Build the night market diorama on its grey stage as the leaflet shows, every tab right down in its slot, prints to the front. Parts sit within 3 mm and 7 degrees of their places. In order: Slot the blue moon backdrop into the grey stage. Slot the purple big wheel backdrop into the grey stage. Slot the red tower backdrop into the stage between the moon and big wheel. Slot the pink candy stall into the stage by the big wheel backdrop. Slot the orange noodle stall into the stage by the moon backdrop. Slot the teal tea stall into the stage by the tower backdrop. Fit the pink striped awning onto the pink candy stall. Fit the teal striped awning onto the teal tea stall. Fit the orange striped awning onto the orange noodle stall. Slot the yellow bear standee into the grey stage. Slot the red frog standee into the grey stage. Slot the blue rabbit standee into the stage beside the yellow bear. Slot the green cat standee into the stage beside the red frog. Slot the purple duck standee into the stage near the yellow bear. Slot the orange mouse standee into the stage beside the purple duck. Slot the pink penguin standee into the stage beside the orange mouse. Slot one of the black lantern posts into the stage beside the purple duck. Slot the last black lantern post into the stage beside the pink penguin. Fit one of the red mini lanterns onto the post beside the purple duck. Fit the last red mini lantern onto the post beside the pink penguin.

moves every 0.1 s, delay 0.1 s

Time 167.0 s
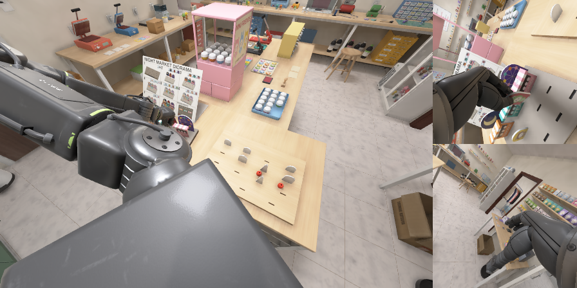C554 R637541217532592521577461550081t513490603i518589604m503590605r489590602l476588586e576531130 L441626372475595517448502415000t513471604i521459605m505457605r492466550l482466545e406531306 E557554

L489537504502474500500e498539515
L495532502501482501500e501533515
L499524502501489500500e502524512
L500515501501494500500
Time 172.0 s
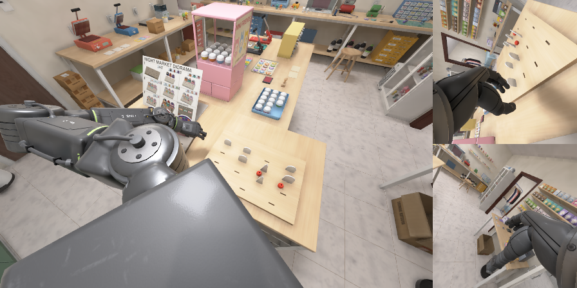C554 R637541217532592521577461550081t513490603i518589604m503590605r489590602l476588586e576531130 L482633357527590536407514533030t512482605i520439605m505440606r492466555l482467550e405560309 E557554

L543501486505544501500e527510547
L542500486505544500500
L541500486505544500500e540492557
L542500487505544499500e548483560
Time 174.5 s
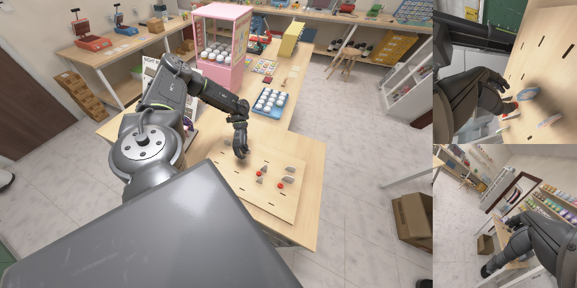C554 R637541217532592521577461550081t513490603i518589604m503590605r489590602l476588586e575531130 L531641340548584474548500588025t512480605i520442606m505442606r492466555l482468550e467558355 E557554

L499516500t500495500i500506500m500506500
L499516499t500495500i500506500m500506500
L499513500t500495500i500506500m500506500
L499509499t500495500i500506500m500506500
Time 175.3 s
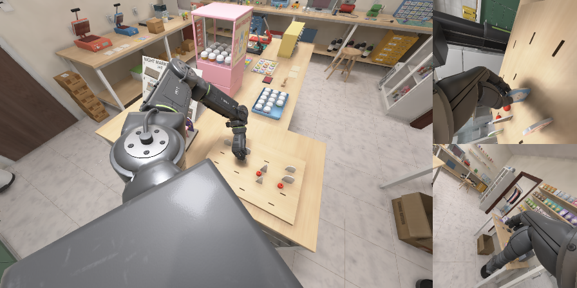C554 R637541217532592521577461550081t513490603i518589604m503590605r489590602l476588586e575531130 L530647340548584474548500588001t512469605i520455606m506456607r492466555l482468550e470561354 E557554

L500496500t501492497i499502498m499503497r500500498l501499498
L500493500t501493497
L499490499r500500498
L499486499r500500498l500500498
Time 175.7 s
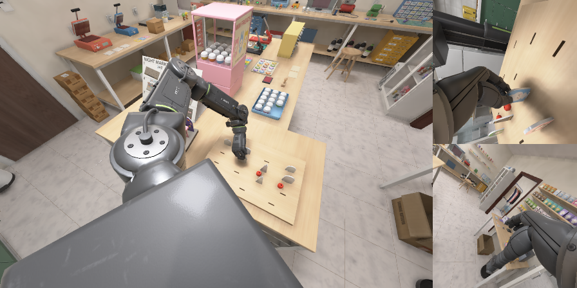C554 R637541217532592521577462550081t513490603i518589604m503590605r489590602l476588586e575531130 L531646340548584474547500588000t513468605i520455605m505455605r492466554l482467548e469560354 E557554

L499484499
L499483500r500500498l500500498
L499483500
L499486499r500500498l500499499
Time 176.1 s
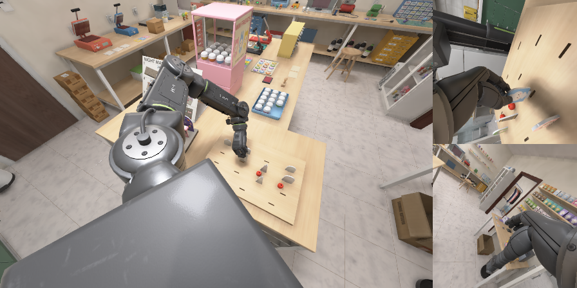C554 R637541217532592521577461550081t513490603i518589604m503590605r489590602l476588586e575531130 L530641340548584474547500588000t513468604i520455605m505455605r492466552l482467546e467558355 E557554

L500490499
L499494499
hold
L499498500
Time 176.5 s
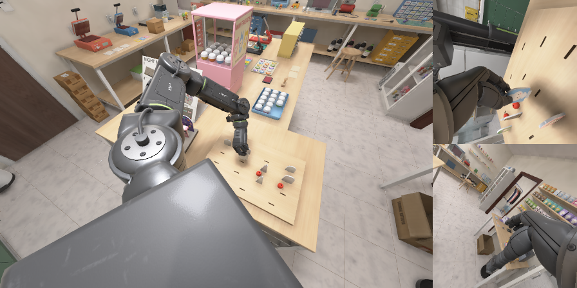C554 R637541217532592521577461550081t513490603i518589604m503590605r489590602l476588586e575531130 L531638340548584474547500588000t513468604i520455605m505455605r492466550l482466545e465557354 E557554

hold
hold
hold
L497494499500499500500
L494488498500496500500
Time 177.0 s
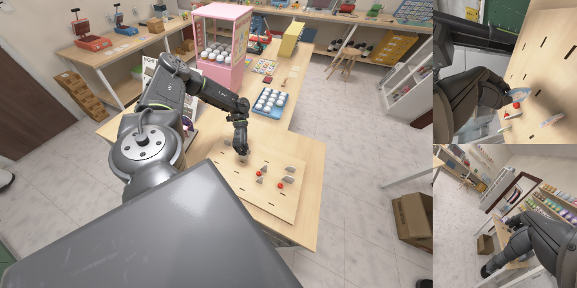C554 R637541217532592521577461550081t513490603i518589604m503590605r489590602l476588586e575531130 L530638340548584474547500588000t513468604i520455605m505455605r492466550l482466545e465557354 E557554

L489485499500493500500
L482484499500489500500
L465486501500480500500
L449487502499470500500
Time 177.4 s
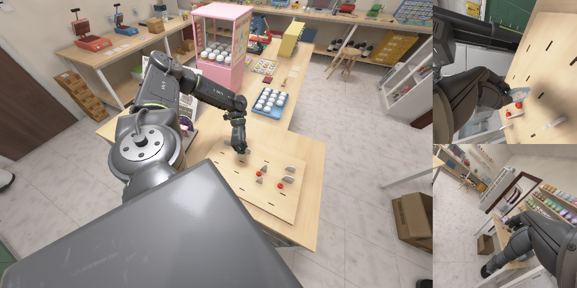C554 R637541217532592521577461550081t513490603i518589604m503590605r489590602l476588586e575531130 L528634340550584478541500591000t513468604i520455605m505455605r492466550l482466545e459555353 E557554

L436489502499462499500
L430489502499459499500
L429489503499457499500
L430489505499457500500e421499422
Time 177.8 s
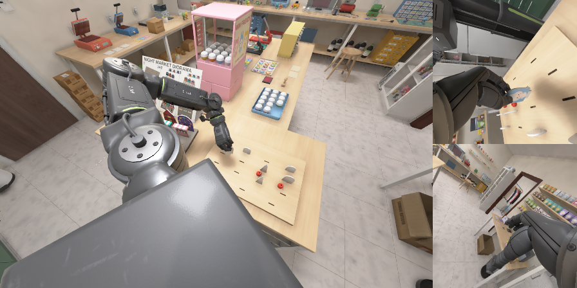C554 R637541217532592521577461550081t513490603i518589604m503590605r489590602l476588586e576531129 L507630342555583500499500600000t513468604i520455605m505455605r492466550l482466545e424555336 E557554

L430490506499456500500
L431490508499456500500t500494498m500503499r500499499
L431490510499456500500
L432490512499456500500
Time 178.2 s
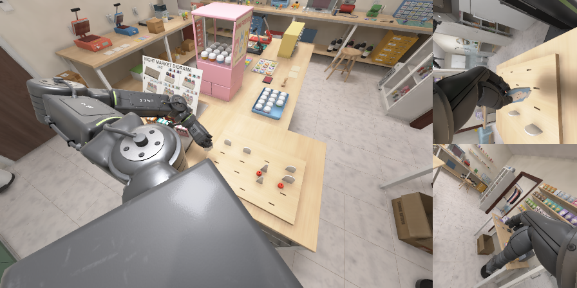C554 R637541217532592521577462550081t513490603i518589604m503590605r489590602l476588586e576531130 L485626345549583526452501587001t512468604i520455605m505455605r492465550l482466545e405553310 E557554

L433490514500456499500e479482432
L434490516500456499500e487472444
L435490519500456500500e494467457
L436490522500456500500e499464470
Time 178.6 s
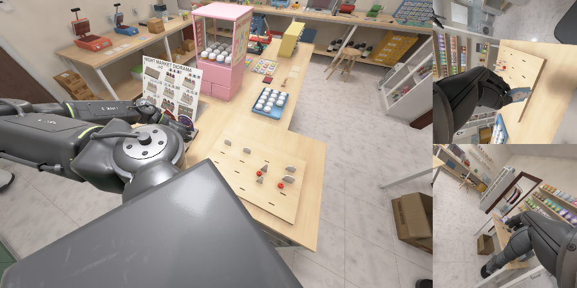C554 R637541217532592521577461550081t513490603i518589604m503590605r489590602l476588586e576531130 L463623351532583545416503554001t512468604i520455605m505455606r492465549l482466545e399545291 E557554

L438490525500456500500e504459484
L438490528501456500500e507459495
L438491530501456501500e509463502
L438491532500456501500e508471504
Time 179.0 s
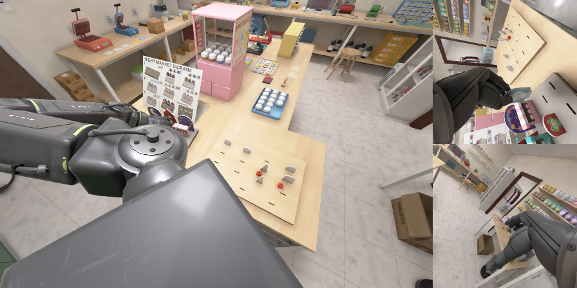C554 R637541217532592521577461550081t513490603i518589604m503590605r489590602l476588586e576531130 L442620359507583555400504508001t512468604i520455605m505455606r492465549l482466545e401533287 E557554

L439491533500456501500e505483502
L440491535500456501500e502494502
L441494537501456500500e498507500
L443498538501456500500
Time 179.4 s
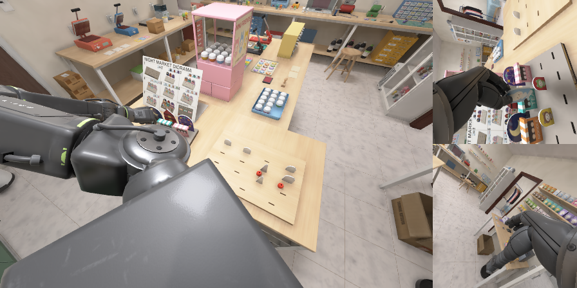C554 R637541217532592521577461550081t513490603i518589604m503590605r489590602l476588586e576531130 L421617370480584551409503459001t512468604i520455605m505455606r492465549l482466545e402529288 E557554

L446507538501457500500
L451518536501460500500
L463533530501467500500
L475546524501474501500
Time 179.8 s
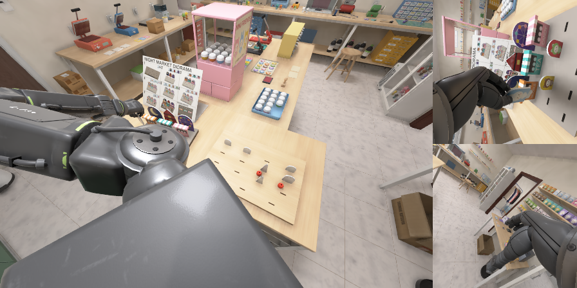C554 R637541217532592521577461550081t513490603i518589604m503590605r489590602l476588586e576531130 L403620382459584537437503423000t512468604i520455605m505455606r492465549l482466545e400540290 E557554

L488552516501480501500
L498551511501485501500
L503540507500490501500
L504528504
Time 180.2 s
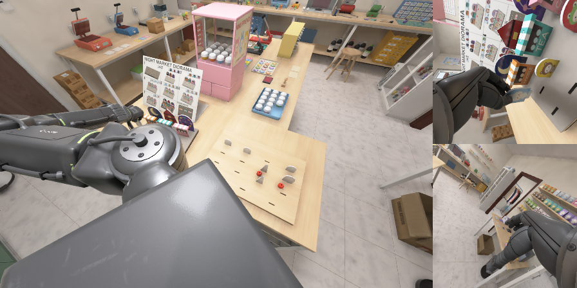C554 R637541217532592521577461550081t513490603i518589604m503590605r489590602l476588586e576531130 L397636386452583527456504410000t512468604i520455605m505455606r492465549l482466545e400562291 E557554

L504516503500498500500
hold
L501503501
hold
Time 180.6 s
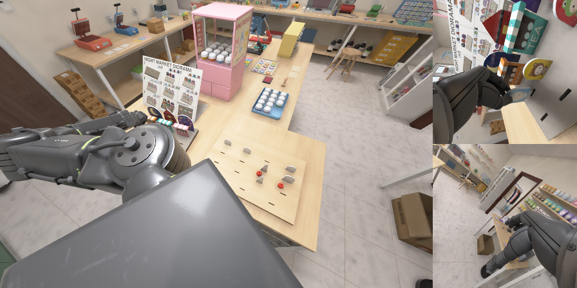C554 R637541217532592521577461550081t513490603i518589604m503590605r489590602l476588586e576531130 L398641387451583525459503409000t512468604i520455605m505455606r492465549l482466545e401566292 E557554

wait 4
L501500500
hold
hold
hold
L501501499503500501500
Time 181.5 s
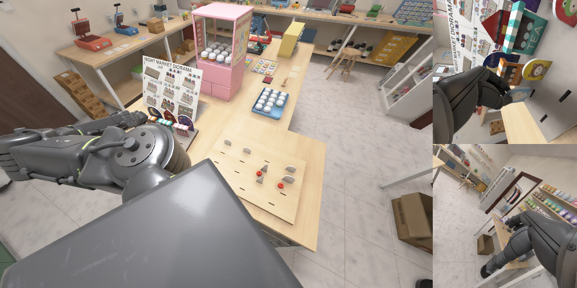C554 R637541217532592521577461550081t513490603i518589604m503590605r489590602l476588586e576531130 L398642387451583525459503409000t512468604i520455605m505455606r492465549l482466545e401567292 E557554

L501502499505500501500
L501504499
L501504499
L501505500
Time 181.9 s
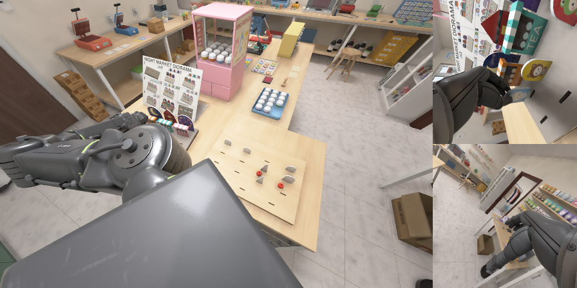C554 R637541217532592521577461550081t513490603i518589604m503590605r489590602l476588586e576531130 L398642387450582528459506409000t512468604i520455605m505455606r492465549l482466545e402570290 E557554

L501505500
L501505500
L500506500t500494498m500504498
L500506500
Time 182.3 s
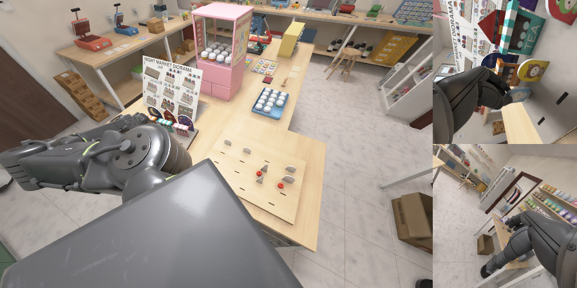C554 R637541217532592521577461550081t513490603i518589604m503590605r489590602l476588586e576531130 L399644387450582529459507409000t512468604i520455605m505455606r492465549l482466545e402573289 E557554

L500506500
L500505500
L500504500
L500503500
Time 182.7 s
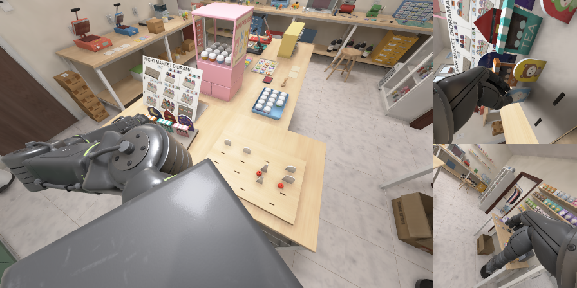C554 R637541217532592521577461550081t513490603i518589604m503590605r489590602l476588586e576531130 L399646387450582529459507409000t512468604i520455605m506455605r492465549l482466545e403575290 E557554

hold
hold
hold
L500500499504500498500t500497499i500501500m500502499e501505495
L500499499507500497500t501500500i500500501m500500501e501507490
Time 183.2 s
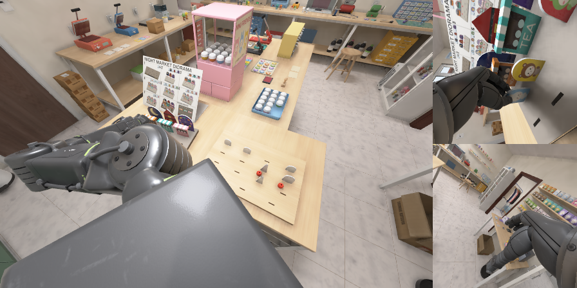C554 R637541217532592521577461550081t513490603i518589604m503590605r489590602l476588586e576531130 L399647387450582529459507409000t512468604i520455605m506455605r492465549l482466545e403575290 E557554

L499499498511499496500t500501500i500499500m500499500e500504490
L499499498512499496500t500502500i500498500m500498500e499500492
L499498498513500496500t500502500i500497499m500498499e499498495
L500496498512501495500t500503500i500496500m500497500e498495496
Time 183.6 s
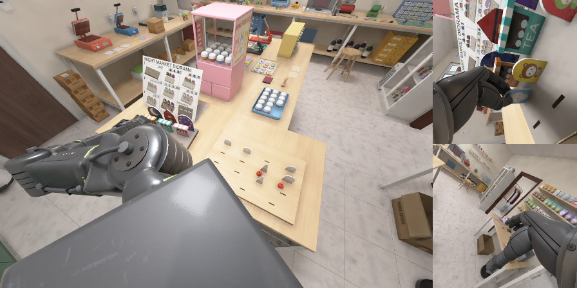C554 R637541217532592521577461550081t513490603i518589604m503590605r489590602l476588586e576531130 L398646387453580538460519410004t512470604i520453605m506454606r492465549l482466545e403576287 E557554

L501489498t500508500i500491500m500490500r500500502l500500501e496487498
L502480499t500511500i500488500m500487500r500502503l500502502e494479500
L504473500502501501500t501509500r500502503l500501503e493473502
L509469499502501504500r500501503l501501502e493467506
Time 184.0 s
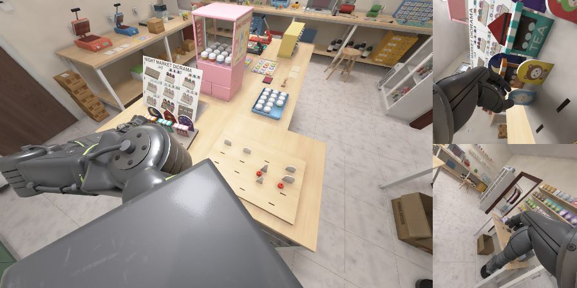C554 R637541217532592521577461550081t513490603i518589604m503590605r489590602l476588586e576531130 L399642387456578545460528413023t512479604i520443605m506443605r492466551l482467547e401570287 E557554

L523464498501501508500e494450518
Re500500500 L540461495500501511500r500500502l500500501e498434532
L558466490497502511500l500500502e505433541
L570476485493503510500
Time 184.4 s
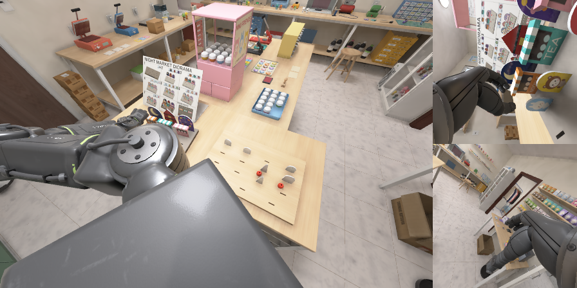C554 R637541217533592521577461550081t513490603i518589604m503590605r489590602l476588586e576531130 L404632387451574547457526413029t513482604i520440605m506440605r492467554l482467548e400558291 E557554

L577488480488505508500r500499501
L581497476483507507500
L583503473479510506500
L583508470477513506500
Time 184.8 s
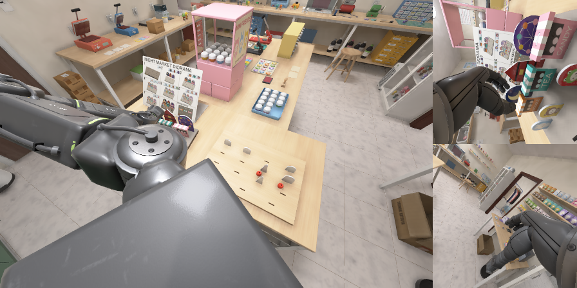C554 R637541217532592521577461550081t513490603i518589604m503590605r489590602l476588586e576531130 L431626380446574540450511414030t513482604i520440605m506440605r492466555l482467550e405540309 E557554

L583510468475518507500
L582512466474522508500
L580511466473526509500e531508544
L577511466473529510500e531513542
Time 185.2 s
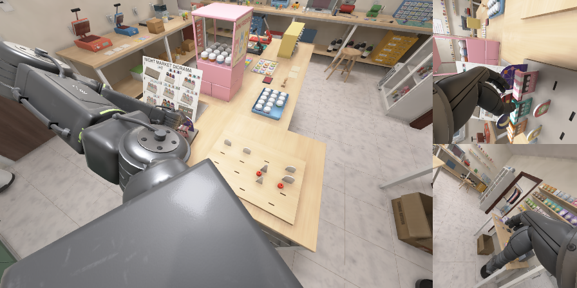C554 R637541217532592521577461550081t513490603i518589604m503590605r489590602l476588586e576531130 L457629370446579530435484426030t513482604i520440605m506439605r492466555l482467550e414539324 E557554

L572509468475532511500e532519539
L568507471476534511500
L563505474478535511500
L560503476479536511500
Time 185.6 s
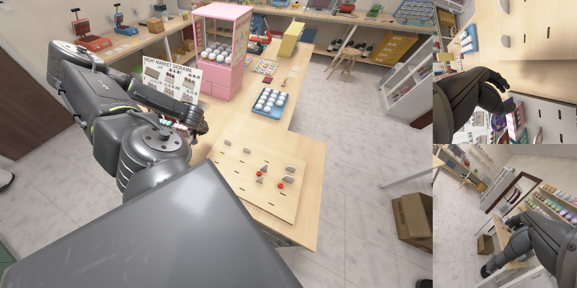C554 R637541217532592521577461550081t513490603i518589604m503590605r489590602l476588586e576531130 L478632361446580527420460455030t513482604i520440605m506440605r492466555l482467550e422543334 E557554

L558501479480537511500
L556500481481537510500
L556498482482538509500
L556497483482538507500
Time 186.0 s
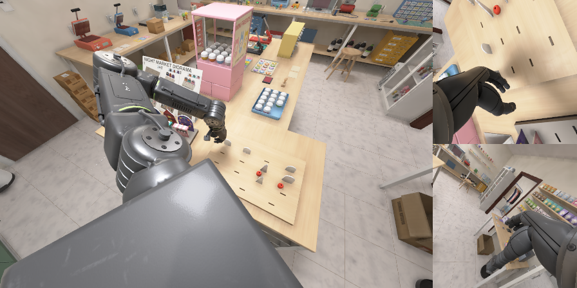C554 R637541217532592521577461550081t513490603i518589604m503590605r489590602l476588586e575531130 L499633354447579531418443506030t513482604i520440605m506440605r492466555l482467550e438554346 E557554

L556496483483539506500
L557496484483539504500e556519518
L558495483483539502500e557516515
L559495483483539500500e559512512
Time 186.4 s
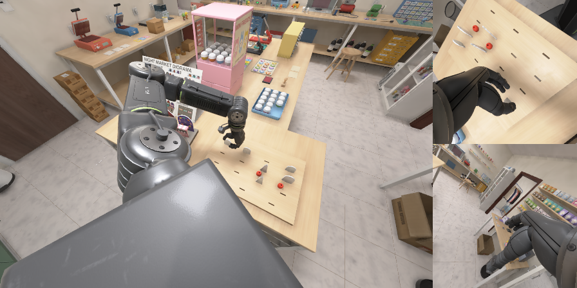C554 R637541217532592521577461550081t513490603i518589604m503590605r489590602l476588586e575531130 L518632349456582536434443550030t513482604i520440605m506439605r492466555l482467550e455562352 E557554

L559495481483539498500e560505509
L559495480483539496500e562498506
L558495479482538493500e560493503
L557495478482537491500e560493499
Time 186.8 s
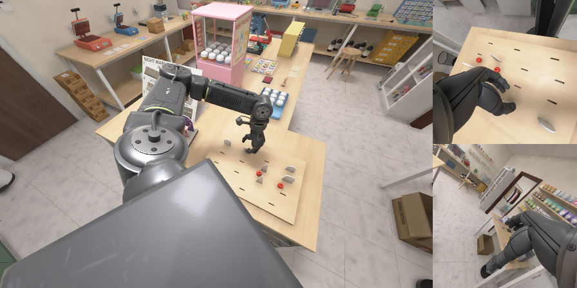C554 R637541217532592521577461550081t513490603i518589604m503590605r489590602l476588586e575531130 L538631343474590534463458583030t513482604i520440605m506439605r492466555l482467550e475562354 E557554

L556496477482537489500e557496495
L554497476482536487500e554496492
L551500474481535486500e551499489
L548502473480535485500e552504485
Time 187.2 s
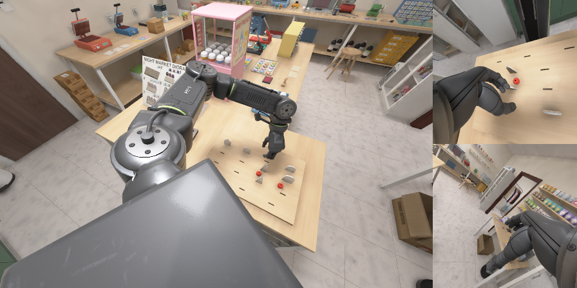C554 R637541217532592521577461550081t513490603i518589604m503590605r489590602l476588586e575531130 L557630335496598521498479598030t513482604i520440605m506440605r492466555l482467550e492561353 E557554

L545507468480535485500e552506481
L543512463482533486500e556508475
L536517462487527491500e554510472
L528519464493520496500
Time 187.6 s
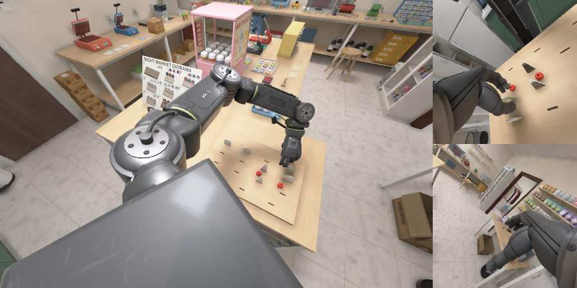C554 R637541217532592521577461550081t513490603i518589604m503590605r489590602l476588586e575531129 L572633324514599497533498594030t513482604i520440605m506440605r492466555l482467550e510563345 E557554

L518517471499513500500
L512513479502507501500e525505482
L506508487502504502500e517499487
L502504493e511497492
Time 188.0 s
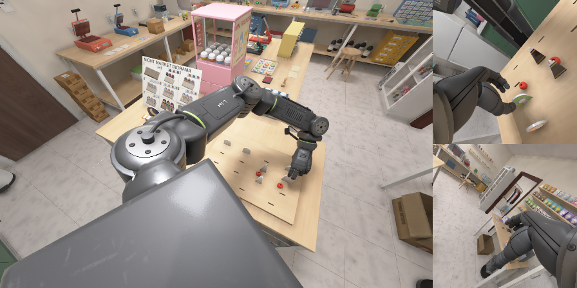C554 R637541217532592521577461550081t513490603i518589604m503590605r489590602l476588586e575531130 L579639315514599492547500588030t513482604i520440605m506440605r492466555l482467550e519566339 E557554

Le507497495
L499500499501500500500
hold
L499500500
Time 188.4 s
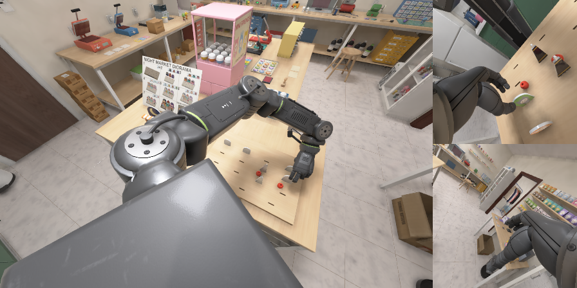C554 R637541217532592521577461550081t513490603i518589604m503590605r489590602l476588586e575531130 L579640314513599493548500588030t513482604i520440605m506440605r492466555l482467550e521565338 E557554

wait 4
L498499500
L497499500
hold
hold
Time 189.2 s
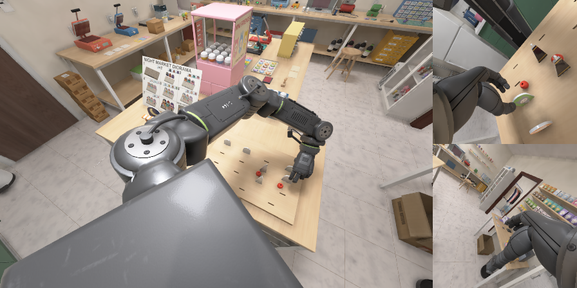C554 R637541217532592521577461550081t513490603i518589604m503590605r489590602l476588586e575531130 L579640314513599493548500588030t513482604i520440605m506440605r492466555l482467550e521565338 E557554

hold
L498504500t500497500i500502500m500503500
L498509500t500495500i500504500m500505500
L498514500i500504500m500506500
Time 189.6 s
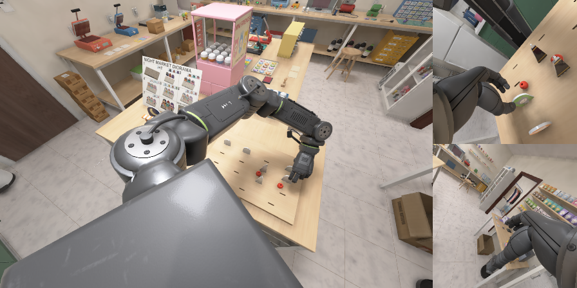C554 R637541217532592521577461550081t513490603i518589604m503590605r489590602l476588586e575531130 L579641314513599493548500588025t513480604i520441605m506442605r492466555l482467550e521565338 E557554

L499516500t500496500i500504500m500506500
L499515500t500496500i500504500m500506500
L498513500t500496500i500504500m500506500
L498509501t500496500i500504500m500506500
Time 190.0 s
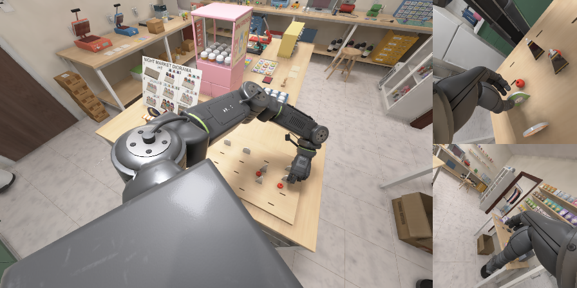C554 R637541217532592521577461550081t513490603i518589604m503590605r489590602l476588586e575531130 L579646313513599493548500588014t513475604i520447605m506449606r492466555l482467550e522569337 E557554

Lt500496500i500505500m500506500
Lt500496500i500505500m500506500
Lt500496500i500505500m500505499
L499498500t500496500i500505500
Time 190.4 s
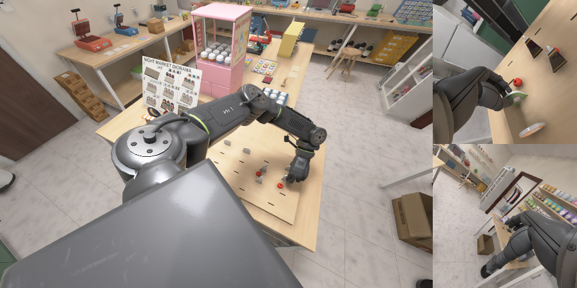C554 R637541217532592521577461550081t513490603i518589604m503590605r489590602l476588586e575531130 L579647314513599493548500588004t513471605i520452605m506456606r492466555l482467550e522570336 E557554

L499496500t499500500i500505500
L499492500t500499499
L498489500t500494498i499501499m499504498r499500499l500500499
L498486500t501492498r499500497l500500498
